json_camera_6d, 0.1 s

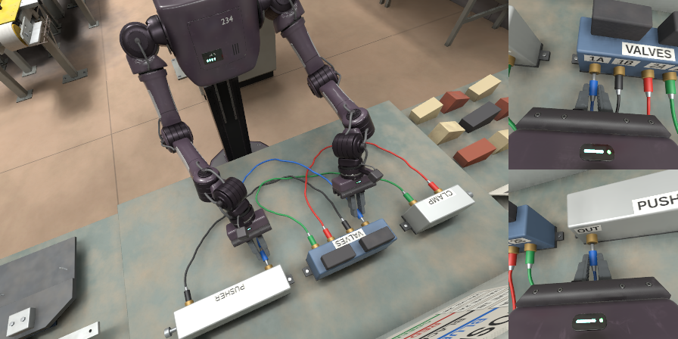R 23 235 710, 40 84 37, -90 43 0, 14. L 307 123 749, 27 90 36, -93 34 -16, 15. Base. Camera 783, -10 -54 -84
{"right": {"position": [0.023, 0.235, 0.710], "rotation": [0.162, 0.335, -0.928, -0.902, 0.431, -0.002], "gripper": 0.014}, "left": {"position": [0.307, 0.123, 0.749], "rotation": [0.263, 0.288, -0.921, -0.927, 0.340, -0.158], "gripper": 0.015}, "base": [0.000, 0.000, 0.000]}

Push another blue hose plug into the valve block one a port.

{"right": {"position": [0.026, 0.241, 0.706], "rotation": [0.162, 0.335, -0.928, -0.902, 0.432, -0.002], "gripper": 0.000}, "left": {"position": [0.310, 0.129, 0.744], "rotation": [0.263, 0.288, -0.921, -0.927, 0.340, -0.159], "gripper": 0.000}, "base": [0.000, 0.000, 0.000]}
